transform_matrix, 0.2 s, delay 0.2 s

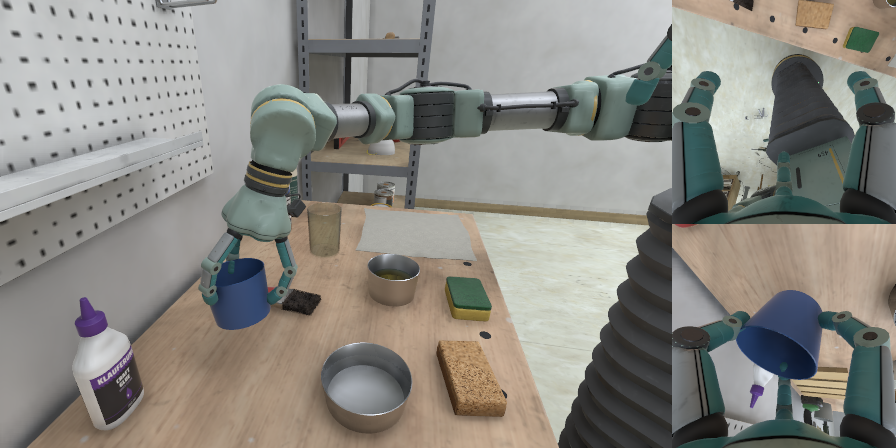R 685 -439 121, 32 -7 -95, 9 100 -4, 84, tips 0 -50 146, 43 25 146, -43 26 147. L 379 -55 395, 0 0 -100, 0 -100 0, 142, tips 0 82 147, 71 -41 147, -71 -41 147. Camera 808 2 415, -50 -76 -41, -84 55 1
right matrix: -0.944 0.090 0.319 0.685 0.073 0.995 -0.067 -0.439 -0.323 -0.040 -0.945 0.121; gripper: 0.084; thumb: 0.000 -0.050 0.146; index: 0.043 0.025 0.146; middle: -0.043 0.026 0.147
left matrix: 1.000 0.002 -0.003 0.379 0.002 -1.000 0.000 -0.055 -0.003 0.000 -1.000 0.395; gripper: 0.142; thumb: 0.000 0.082 0.147; index: 0.071 -0.041 0.147; middle: -0.071 -0.041 0.147

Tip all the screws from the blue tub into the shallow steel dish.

right matrix: -0.927 0.315 0.203 0.655 0.340 0.935 0.103 -0.362 -0.157 0.164 -0.974 0.138; gripper: 0.069; thumb: 0.000 -0.034 0.144; index: 0.017 0.011 0.140; middle: -0.018 0.010 0.141
left matrix: 1.000 0.001 -0.002 0.379 0.001 -1.000 0.000 -0.055 -0.002 0.000 -1.000 0.395
